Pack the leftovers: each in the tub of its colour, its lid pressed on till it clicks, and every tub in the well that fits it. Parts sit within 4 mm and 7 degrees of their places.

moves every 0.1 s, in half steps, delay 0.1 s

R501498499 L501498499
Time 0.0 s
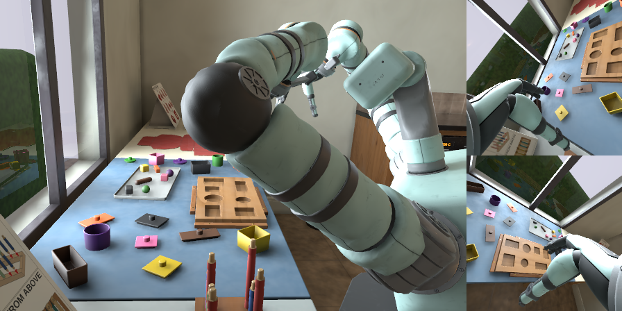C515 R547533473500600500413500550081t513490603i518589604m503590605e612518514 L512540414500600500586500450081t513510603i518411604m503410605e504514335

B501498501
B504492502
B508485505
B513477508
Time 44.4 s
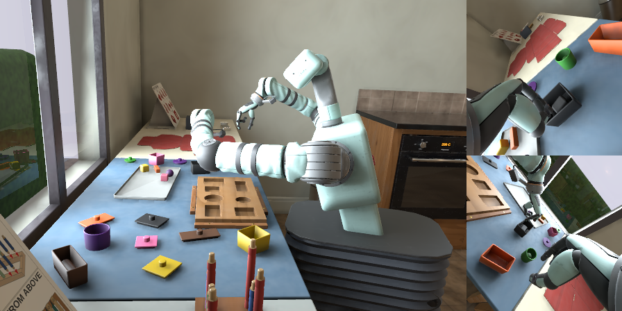C515 R521572619499600500403499477018t513518604i512561605m506536562e608557643 L476601582500600499529500404000t518463568i515460604m506463563e494569488

L501516499
L501516499i500499501
L503512497
L499504499
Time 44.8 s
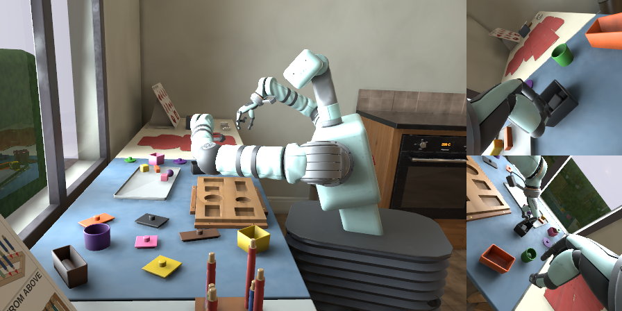C515 R521572619499600500403499477018t513518604i512561605m506536562e608557643 L476605582500600499528500404000t518463568i515461604m506463563e494572488

L496498501
L496496501
L497496500
L500496500
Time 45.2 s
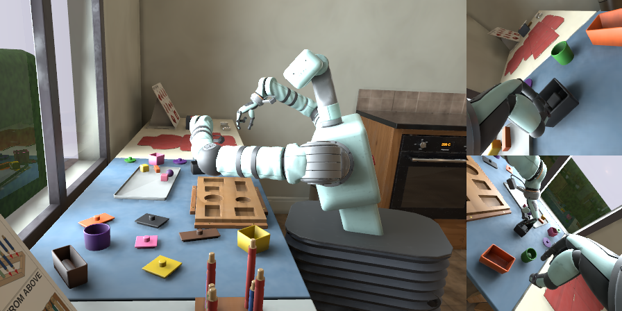C515 R521572619499600500403499477018t513518604i512561605m506536562e608557643 L475606583500600499529499404000t518463568i515460604m506463563e494572489

L501494499
L501480499
L501464499e500476506
L507454504
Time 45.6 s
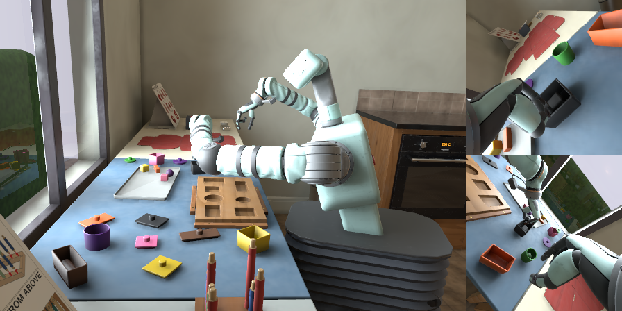C515 R521572619499600500403499477018t513518604i512561605m506536562e608557643 L475604583500600499529500404000t518463568i515460604m506463563e494571489

L511448514
L513456516
L510470513
L506482506
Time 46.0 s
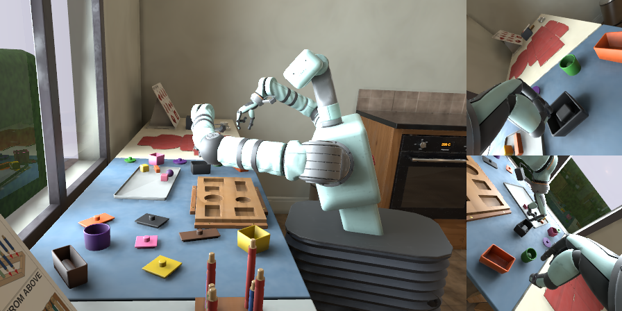C515 R521572619499600500403499477018t513518604i512561605m506536562e608557643 L476595586499600499528499404000t518463568i515460604m506463563e496564492

hold
hold
hold
L507510504510500501500
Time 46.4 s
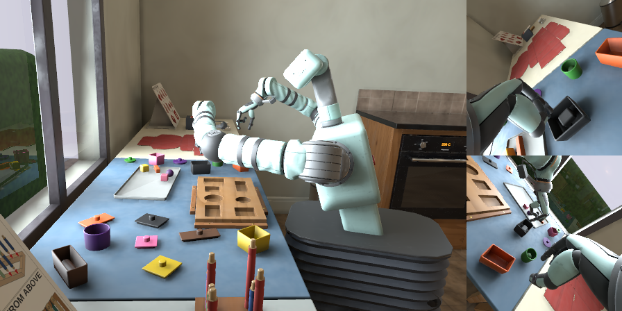C515 R521572619499600500403499477018t513518604i512561605m506536562e608557643 L477593587500600499529499404000t518463568i515460604m506463563e496563494

L513524513517500503500
L511528514518500504500
L511524511516500504500
L508512506511500503500
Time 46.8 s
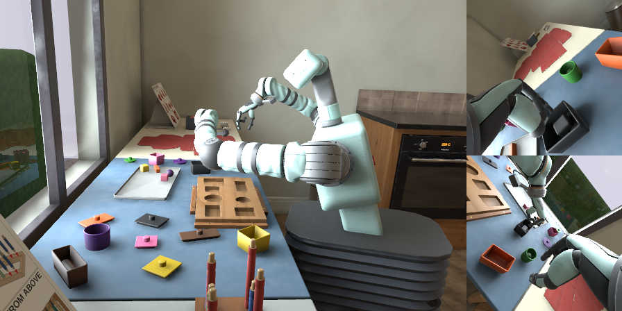C515 R521572619499600500403499477018t513518604i512561605m506536562e608557643 L479598591497599511528511405000t518463568i515460604m506463563e495569492

L504502499504500501500
hold
hold
L501506499
L501516499
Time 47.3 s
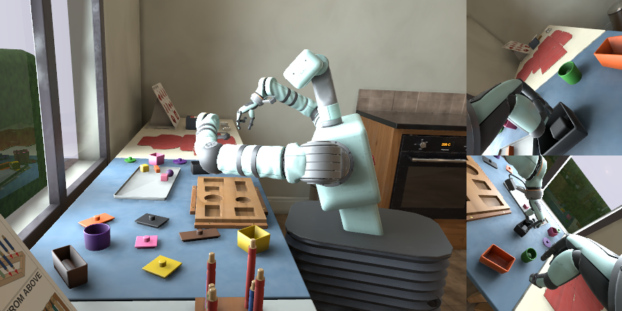C515 R521572619499600500403499477018t513518604i512561605m506536562e608557643 L479600591496599513528514405000t518463568i515460604m506463563e495571491

L501518499
L501516499
L503514497
L503512497
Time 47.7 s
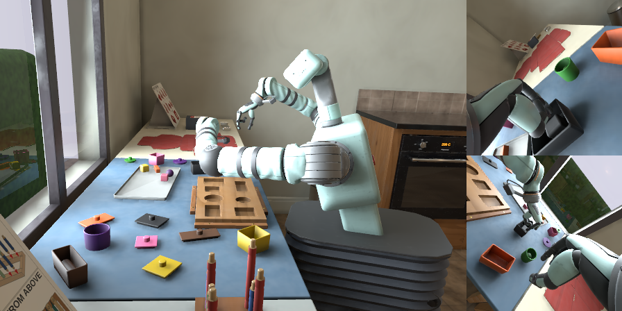C515 R521572619499600500403499477018t513518604i512561605m506536562e608557643 L479604592496599513528514405000t518463568i515460604m506463563e496574491

L503506497492500497500
L501500499482500493500i500501500
L501498499480500492500
L501498499480500492500
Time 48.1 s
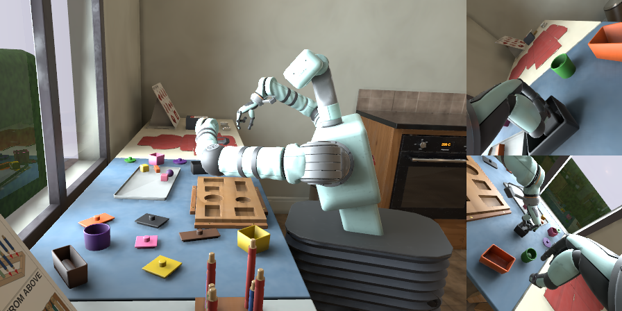C515 R521572619499600500403499477018t513518604i512561605m506536562e608557643 L479606591499600507529507404000t518463568i515461604m506463563e497573494

L500496497479500493500i499499500
L500496497480500494500
L503496497i499498501
L503494497
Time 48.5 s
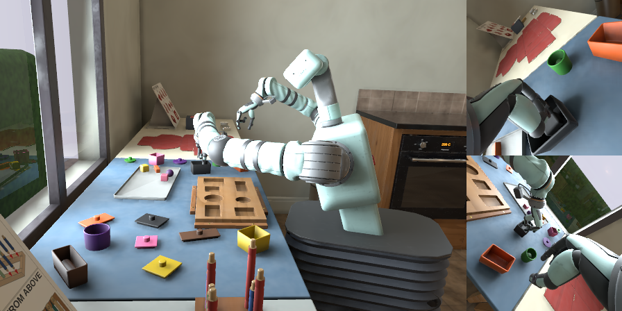C515 R521572619499600500403499477018t513518604i512561605m506536562e608557643 L479606591505599491528490405000t518463568i515462604m506463563e502568502

L501478499504500501500
L499462499507500504500
L497454489508500506500
L493452479510500504500
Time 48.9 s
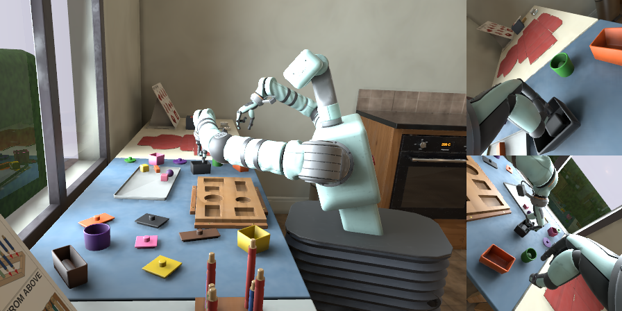C515 R521572619499600500403499477018t513518604i512561605m506536562e608557643 L479602591504600493529492405000t518463568i514459605m506463563e501566501

L492458475510500504500i500501500
L494468475508500503500
L499482484504500501500
L500492494
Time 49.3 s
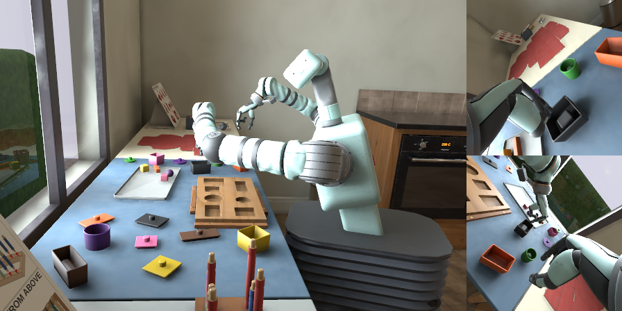C515 R521572619499600500403499477018t513518604i512561605m506536562e608557643 L477594587500600500529499404000t518463568i514460605m506463563e496564494

hold
hold
L501482496
L501470496
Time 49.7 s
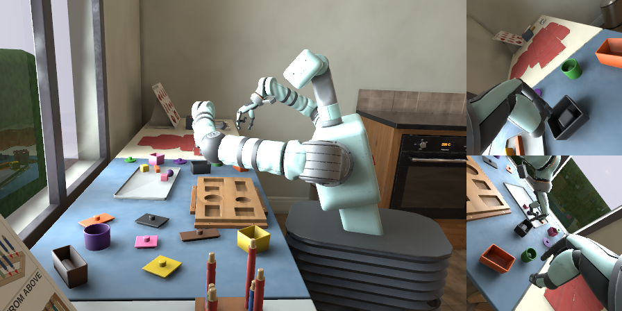C515 R521572620499600500403499477018t513518604i512561605m506536562e608557643 L477593587500600500529500404000t518463568i515460604m506463563e496564493

L503476497
hold
hold
hold
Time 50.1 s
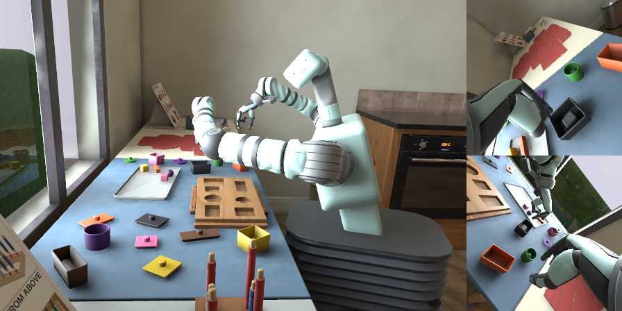C515 R521572619499600500403499477018t513518604i512561605m506536562e608557643 L477590587500600500529500404000t518463568i515460604m506463563e496562494

Lt500500502i500497501
Lt499501514i498485503
Lt497516531i498469503
Lt495539534i498460500
Lt496543522i500463497
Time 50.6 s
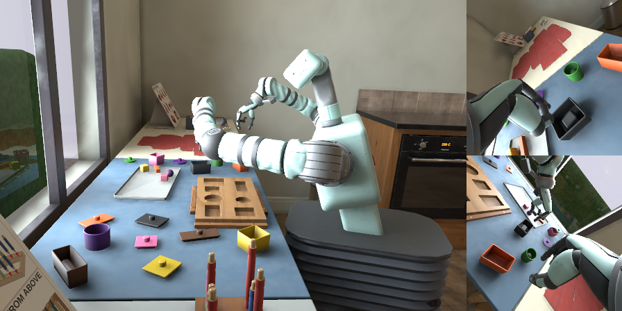C515 R521572619499600500403499477018t513518604i512561605m506536562e608557643 L477590587500600500529500404003t516469590i513443608m506463563e496562494

Lt498533506i501475495
Lt499517498i500488497
hold
Li500497499
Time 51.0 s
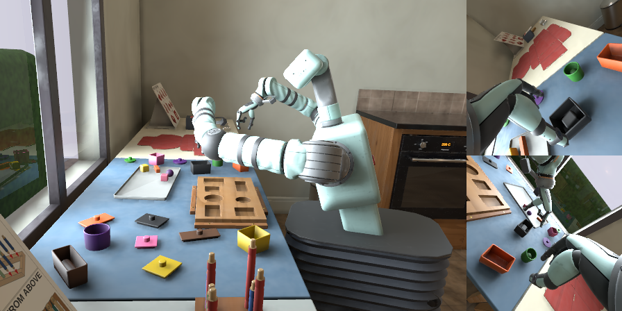C515 R521572619499600500403499477018t513518604i512561605m506536562e608557643 L477590587500600500529500404057t513508604i513413605m506463563e496562494

hold
L500498494t500493501i500503501
L487502487501496501500t500488501i500509501
L475506477501494501500t500485501i500512501
L458510466501492501500t500488500i500512500
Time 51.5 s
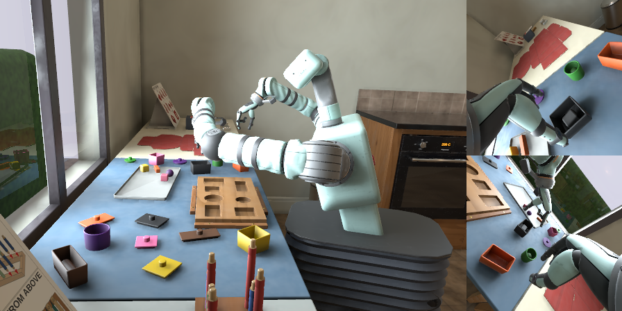C515 R521572620499600500403499477018t513518604i512561605m506536562e608557643 L475591585500600500531500405048t513502605i513418605m506463563e495563492

L446514458501488501500t500489500i500512500e486508472
L436520451503486500500t500497500i500503500e486510466
L432522446503486500500t500495500i500505500m500500498e487516467
L436520451501486501500i500504500m499500500
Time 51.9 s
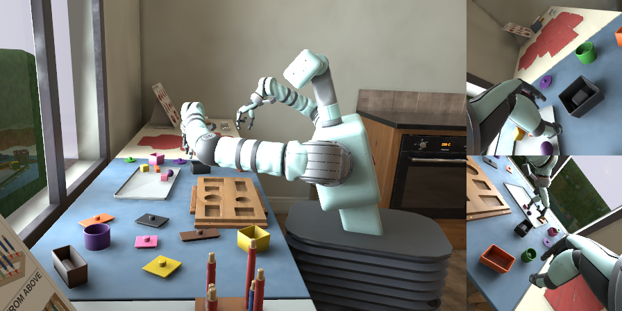C515 R521572619499600500403499477018t513518604i512561605m506536562e608557643 L464594578500600502538502407032t513491605i513429605m506463563e492565486

L448516459499488501500t500499500i500503500
L460510469500492500500t500497500i500504500m500500499
L475506477500494500500t500501500i500501500m501500500
L489502486t500496500i500504500m500500499
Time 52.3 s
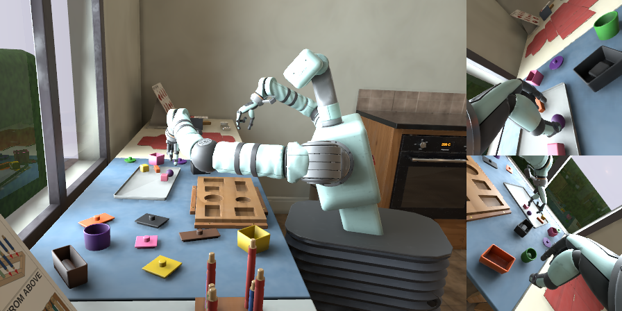C515 R521572619499600500403499477018t513518604i512561605m506536562e609557643 L451599569500600502546502411028t513489605i513433605m505463562e491567481

Lt500499500i500501500m500500501
hold
Li500499500
L501498499t500498500i500502500
L501508499t500496500i500504500m500500499
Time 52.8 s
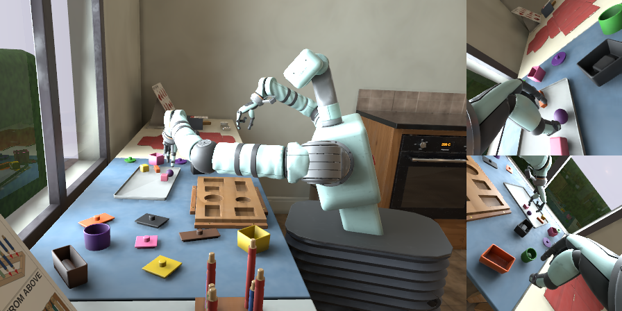C515 R521572619499600500403499477018t513518604i512561605m506536562e609557643 L449599568499600501547502412026t513487605i513435605m505463562e490567480

L501520499t500498500i500502500m500501500
L503524497
L503520497m500500501
L503518497
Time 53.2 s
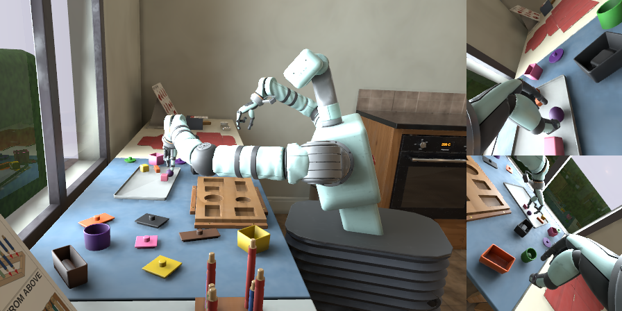C515 R521572619499600500403499477018t513518604i512561605m506536562e609557643 L449604568499600501547502412022t513485605i513437605m505464562e491570480

L501518496
L503510497
hold
hold
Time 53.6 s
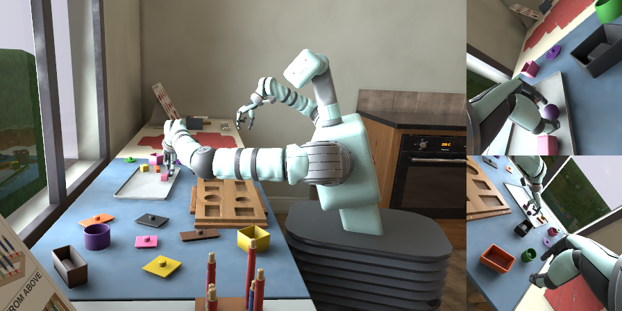C515 R521572619499600500403499477018t513518604i512561605m506536562e609557643 L449608568499600501547502412022t513485605i513437605m505463563e491572480

Lt500497500i500503500
Lt500495500i500505500
Lt500495500i500505500
Lm500500499
Lt500495499i500504499m500500498
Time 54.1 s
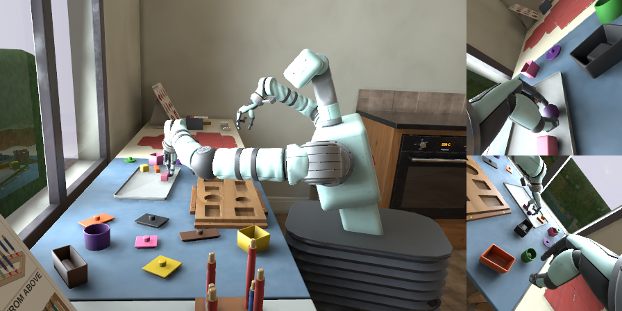C515 R521572619499600500403499477018t513518604i512561605m506536562e609557643 L449608568499600501547502412016t513480605i513441605m505463563e491572480

Lt500498500i500502500m500500499
Lt500496499i500504499m500500499
Lm500500498
Li500504499m500500497
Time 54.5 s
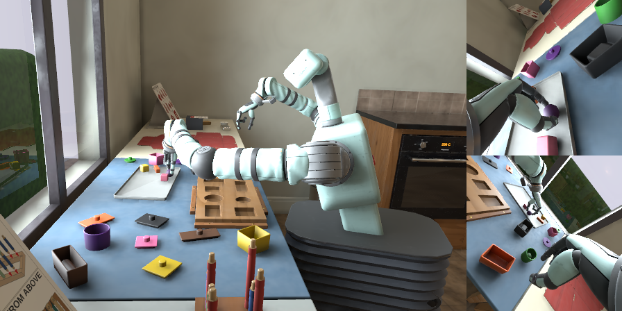C515 R521572619499600500403499477018t513518604i512561605m506536562e609557643 L449608568499600501547502412012t513478604i513443605m505463561e491572480

hold
Lm500500498
L501492496
L501476496
L501456490
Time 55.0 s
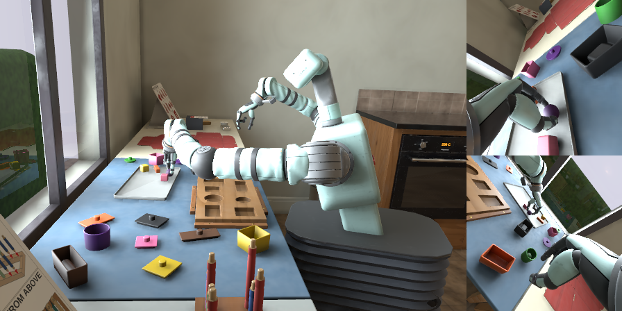C515 R521572619499600500403499477018t513518604i512561605m506536562e609557643 L449607568499600501547502412012t513478604i513444605m505463558e491572480

L499444473
L494444452
L489462424501500501500
L484482397
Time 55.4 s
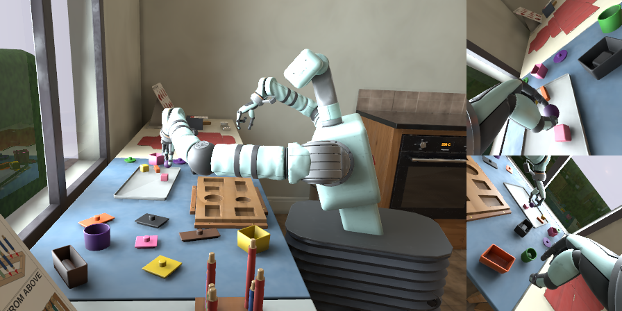C515 R521572620499600500403499477018t513518604i512561605m506536562e609557643 L448596560499600502547502412012t513478604i513444605m505463558e489567475

L483492381503500500500
L482496374504500501500e499510388
L482498371
L480498370503500500500
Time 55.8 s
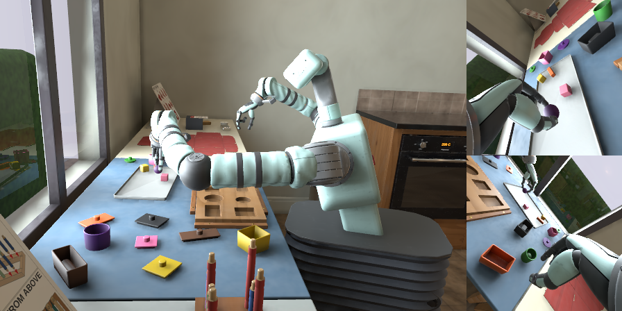C515 R521572619499600500403499477018t513518604i512561605m506536562e609557643 L444595535497600504547505412012t513478604i513444605m505463558e487569451

L479496371503500500500
L480498370
L480498370501500501500
L480498370
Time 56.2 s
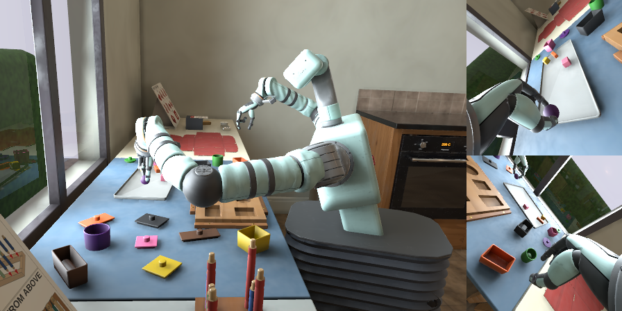C515 R521572619499600500403499477018t513518604i512561605m506536562e609558643 L439595507496600506547507412012t513478604i513444605m505463558e492570428

L480498373503500500500
L480498373503500500500
L480498373
L482498374500500500500
